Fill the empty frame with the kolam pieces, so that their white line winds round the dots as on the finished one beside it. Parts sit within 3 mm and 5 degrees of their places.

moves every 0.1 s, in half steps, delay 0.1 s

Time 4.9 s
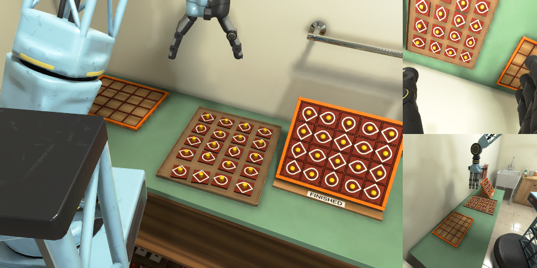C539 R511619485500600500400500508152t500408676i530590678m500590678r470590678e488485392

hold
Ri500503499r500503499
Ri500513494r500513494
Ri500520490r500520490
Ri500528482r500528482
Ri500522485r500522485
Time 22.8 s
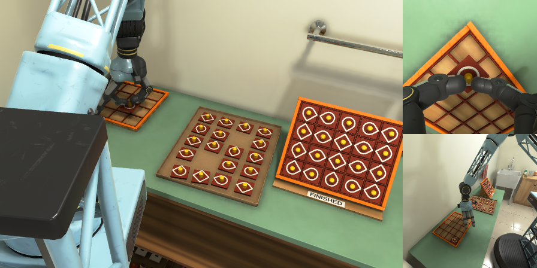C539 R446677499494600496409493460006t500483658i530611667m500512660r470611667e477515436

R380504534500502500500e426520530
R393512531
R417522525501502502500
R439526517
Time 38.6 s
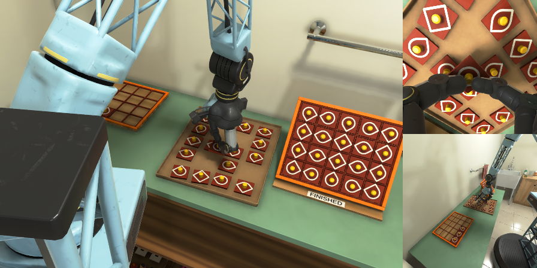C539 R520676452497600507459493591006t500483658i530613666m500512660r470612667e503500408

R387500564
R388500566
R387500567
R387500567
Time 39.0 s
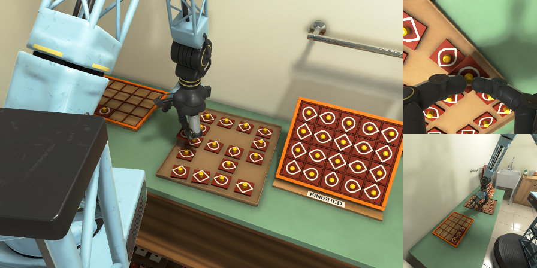C539 R495676466497600507460492591006t500483658i530613666m500512660r470612667e486500418

R384500567500502500500
R383498568
R381498569
R387502567501500502500
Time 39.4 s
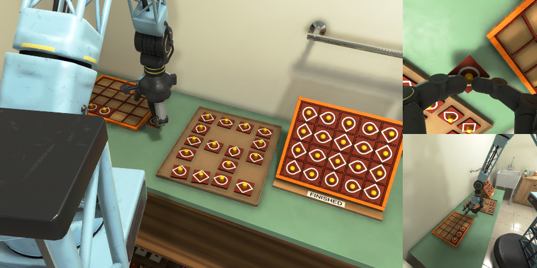C539 R470676481497600507461493592006t500483658i530613666m500512660r470612667e466503427

R393508562
R407514553
R428524541
R452526529
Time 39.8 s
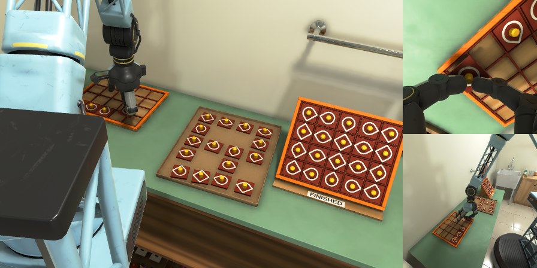C539 R447678494497600507461493592006t500483658i530613666m500512660r470612667e450508433

R473524517501502502500
R486514509
R497506503
hold
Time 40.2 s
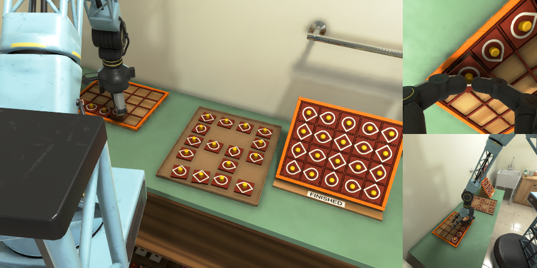C539 R440683498496600507462492592006t500483658i530613666m500512660r470612667e444513438

hold
hold
R502504499
R500508497
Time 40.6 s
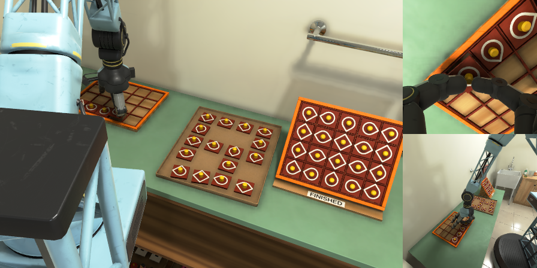C539 R440683499496600507462492592006t500483658i530613666m500512660r470612667e445513438

R500512497500500497500
R502514499
R500512500
R500510500
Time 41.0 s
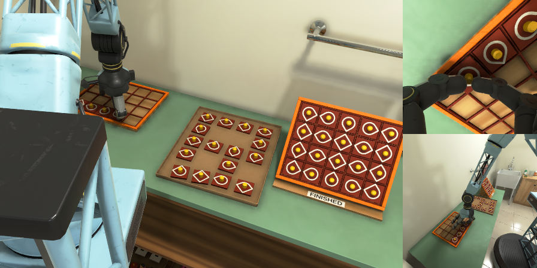C539 R440686498497600507462492592006t500483658i530613666m500512660r470612667e444514439

hold
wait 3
Rt500501500m500498500
R500498500t500500499m500499500
Rt500499500m500501500
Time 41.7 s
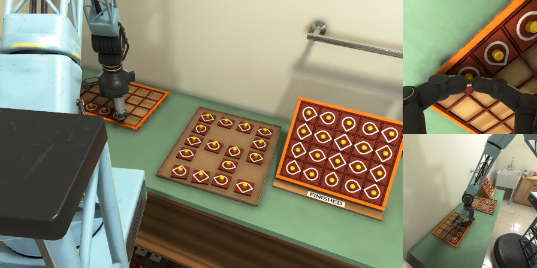C539 R440686498497600507462492592006t500483658i530613666m500513660r470612667e443515440

R500494500
R500484500t500498500m500502500
R502474499t500495500i500505496m500506500r500506495
R510476490t500493500i500508493m500508500r500509493
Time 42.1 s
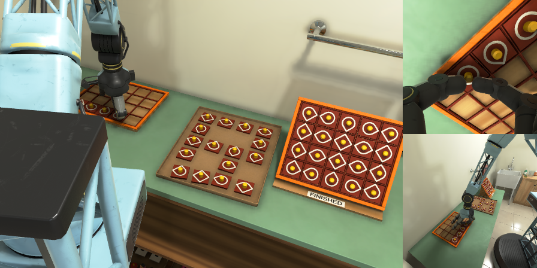C539 R440685498497600507462492592007t500483658i530613666m500513660r470612667e443514439

R519480479t500495500i500509493r500510492
R532480461i500507494r500508494
R546480446498498501500r500505496
R564488427i500501499
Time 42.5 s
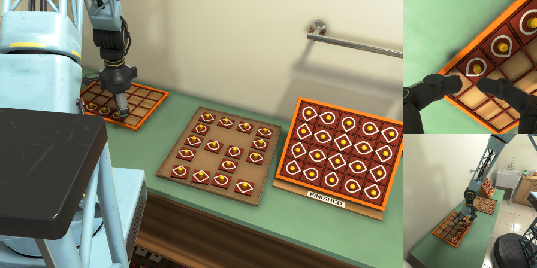C539 R444680494498600507462492592020t500477657i530623658m500521660r470622660e446509434

R577496414i500504496r500501499
R580500408500498500500i500505496
R582500407
R580500406500498500500
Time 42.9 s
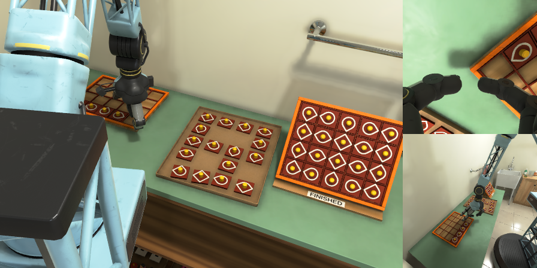C539 R459678476497600507460492591021t500476657i530622659m500521660r470624657e460502428

R579500407i500501499
R580500408497498500500
R580502408497498500500
R575504412
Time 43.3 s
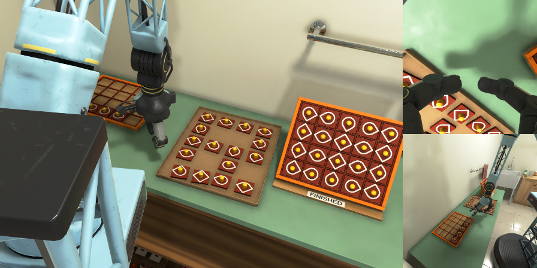C539 R476678456497600508459492591021t500476657i530625657m500521660r470625657e476498419

R567508421500498500500
R553512438
R540516454
R526514471
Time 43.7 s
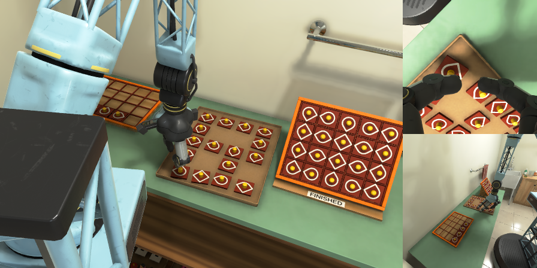C539 R491680440496600508458491590021t500476657i530625657m500521660r470625657e491497412

R514510483
hold
R502502499
hold
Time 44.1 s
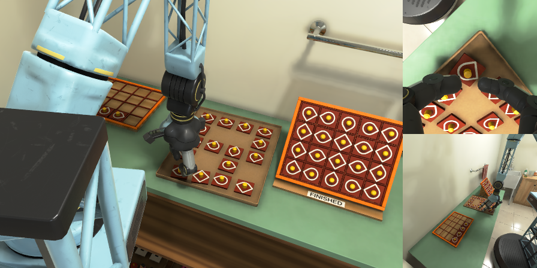C539 R494682435496600507458492590021t500476657i530625657m500521660r470625657e495499411

hold
R500512500t500502500m500498500
R502524499499498498500t500505500m500495500
R503526500
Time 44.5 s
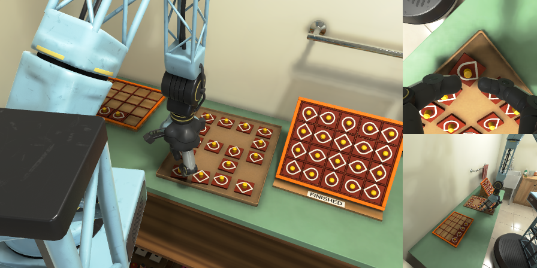C539 R495683435497600507458492590021t500477657i530625657m500521660r470625657e496500412

R501520502m500495500
R502512499t500503500m500495500
Rt500503500m500495500
R500500500t500503500m500495500
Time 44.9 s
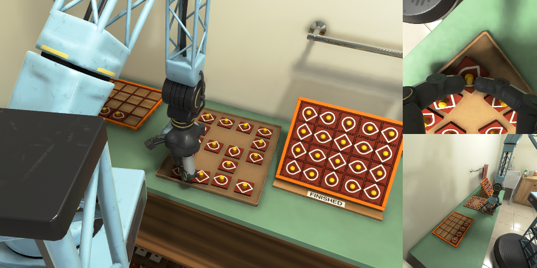C539 R495688435497600507457493590011t500481658i530625657m500515660r470625657e496504416

Rt500504500m500495500
Rt500500499i500499501m500498499
Rt500500499i500496504m500497498r500496504
R500498500i500494505r500494505
R500494500t500502499i500494505m500497498r500493506
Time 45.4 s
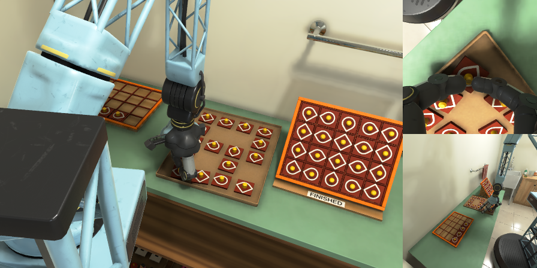C539 R495688435497600507457493590006t500482658i530624657m500512660r470624658e496504416

R500482500i500496503m500497499r500495504
R498472501r500495504
R492470509500502500500i500502499r500496503
R484470521r500496503
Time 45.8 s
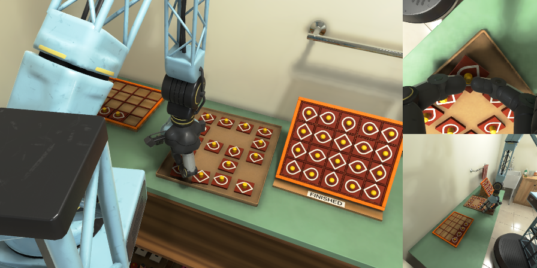C539 R495684435497600507457493590006t500482658i530614666m500511660r470617663e495501414

R470468543498504501500
R456464562498506501500
R440476581500510500500i500499500r500498501
R430492594500512500500
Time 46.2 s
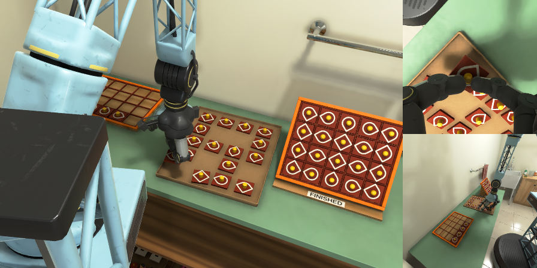C539 R489677444497600506460493591006t500482658i530617664m500511660r470614666e486496412

R425502601500510500500i500497502e437516546
R426500602501510502500i500495503r500499501e437518544
R426500602501512502500e433520542
R426500602503510500500e433524542
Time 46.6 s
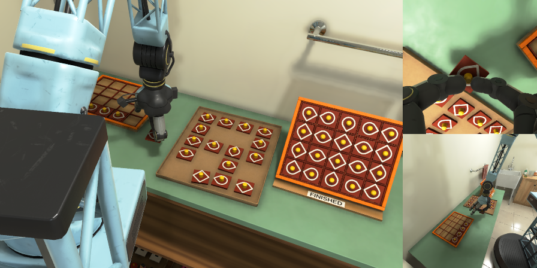C539 R473676465497600506468493594006t500482658i530613666m500511660r470612667e471498421

R431506596502510499500e438528541
R438512585500510500500e445532540
R449522568501508502500e456534538
R464526550503504500500e468532534
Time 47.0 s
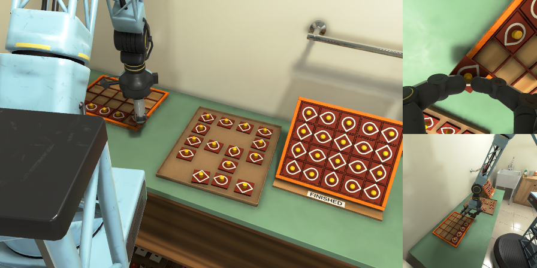C539 R458678485498600506475494597006t500482658i530610668m500511660r470611668e457505430

R479524531503502500500
R490518516
R495508507
R498502501
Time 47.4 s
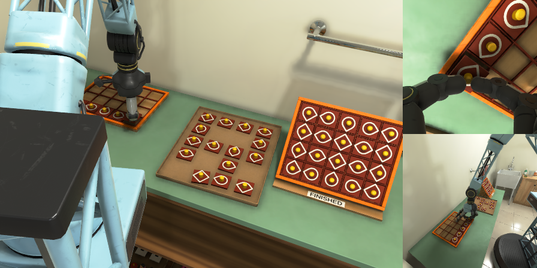C539 R453683493498600507478493597006t500482658i530610668m500511660r470611668e452510436

hold
hold
R500504500
R500508500500498500500
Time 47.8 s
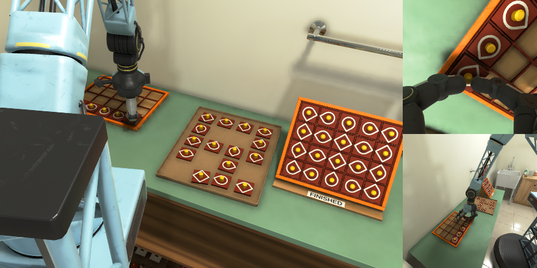C539 R452683493498600507478492597006t500482658i530610668m500511660r470611668e452510436

R501512502
R501512502
R500512500
R500510500
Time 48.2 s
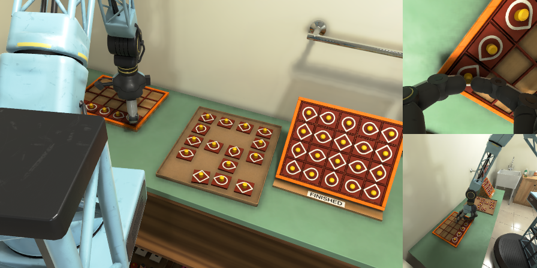C539 R452685493498600507477492597006t500482658i530610668m500511660r470611668e453512438

hold
hold
Rm500498499r500500499
R500500500t500501500m500499500r500500499
R500498500t500499500m500501500r500501500
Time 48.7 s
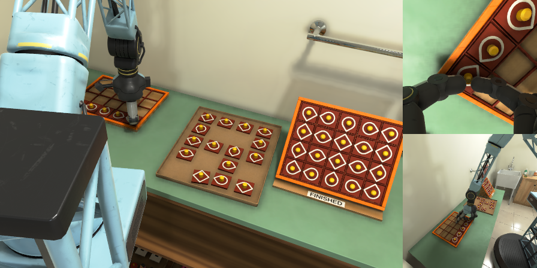C539 R452686493498600507477492597006t500482658i530610668m500512660r470610668e453513438

R500494500r500501500
R502484499t500498500m500502500
R503474497t500496500i500506496m500506500r500503497
R511474494t500493500i500510493m500509500r500511491
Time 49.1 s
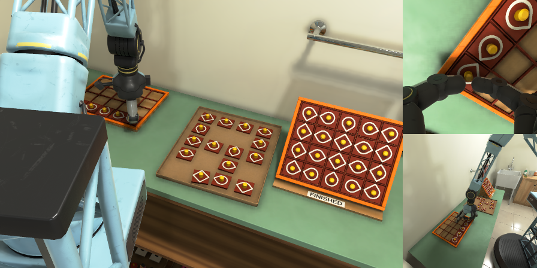C539 R453684493498600507477492597008t500481658i530610668m500513660r470609670e453512437

R524482488i500511492r500512491
R546484480t500497500i500509493
R565482469
R588486459i500504497r500505496
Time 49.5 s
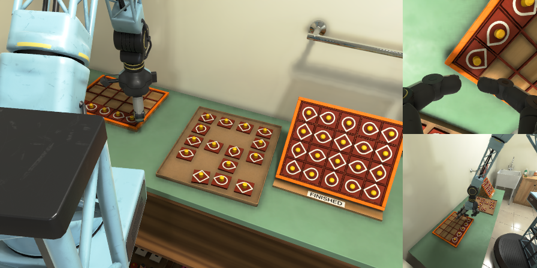C539 R460680490498600508477492597022t500476658i530622659m500521660r470619662e456508434

R604496450r500505495
R613500448
R610502448r500504496
R604504450499498498500
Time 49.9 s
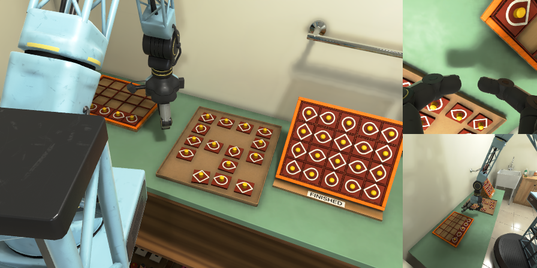C539 R482679480498600508477492597022t500476658i530625657m500521660r470620661e473505428

R595508455
R574510465
R557514474
R534512485
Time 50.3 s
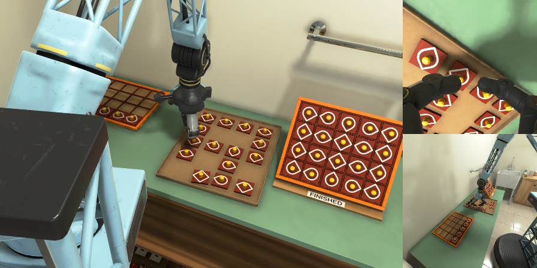C539 R500680471498600507476492597022t500476658i530625657m500521660r470621661e488505422

R519510492
hold
hold
hold
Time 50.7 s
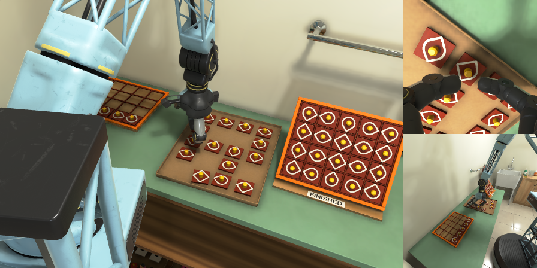C539 R504682470498600507476493597022t500476658i530625657m500521660r470621661e492506422

R500512500t500502500m500498500r500504496
R502522499t500505500m500495500
R502526499m500495500
R499520498t500504500m500495500
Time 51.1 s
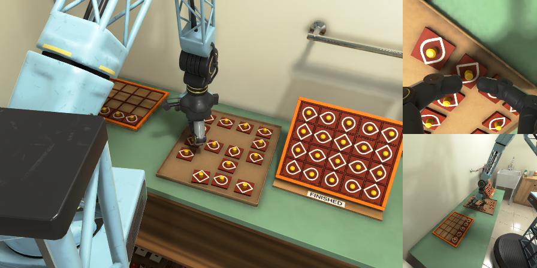C539 R504685469498600507476493597017t500478658i530625657m500519660r470620661e493508424

R499512498t500504500m500495500
R500506500m500495500
R500502500t500504500m500495500
Rt500504500m500499500
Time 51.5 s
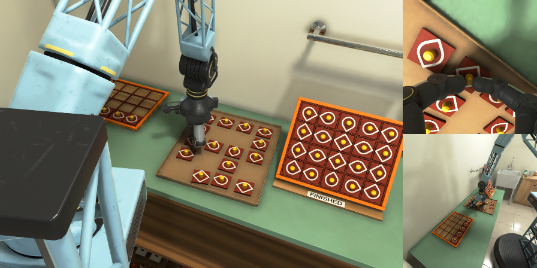C539 R504688469498600507476493597007t500482658i530625657m500513660r470620661e494510425

Rt500500499m500499499
Rt500501499i500498502m500497498r500503498
R500498500i500495504m500496498r500500499
R500492500t500501499i500494505r500499501
R500482500i500495504r500496503
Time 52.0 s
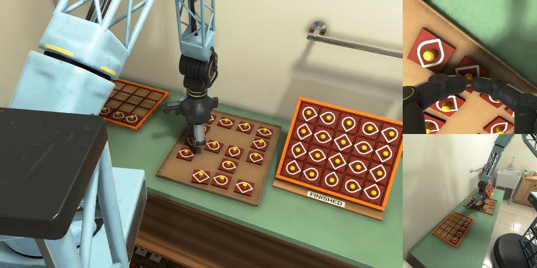C539 R504687469498600507476493597006t500483658i530621660m500512660r470620661e493510425

R498472501i500494505r500493505
R489468506501496502500i500494504m500497499r500496503
R476470515501488502500r500496503
R456468526500480500500r500496503
